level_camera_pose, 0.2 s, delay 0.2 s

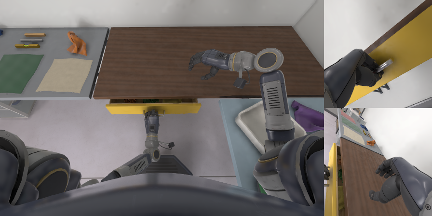R 150 431 387, -33 92 21, -78 -39 49, 50, tips 15 14 124, 21 79 125, 4 80 125, -13 80 122, -28 82 109. L -38 712 325, -1 55 84, -1 84 -55, 0, tips 13 -44 123, 21 -49 125, 4 -48 123, -12 -46 120, -27 -56 108. Base. Head 0 63. Camera 1413, 0 89 45, 100 0 0
R537608347467592521422461549050t500500500i500500500m500500500r500500500l500500500 L491678331499555584499584445000t500500500i500500500m500500500r500500500l500500500 B500500500 E500500

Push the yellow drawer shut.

Ri499500500l500500499 L491677335499555584500584445000t506470483i498516492m501503498
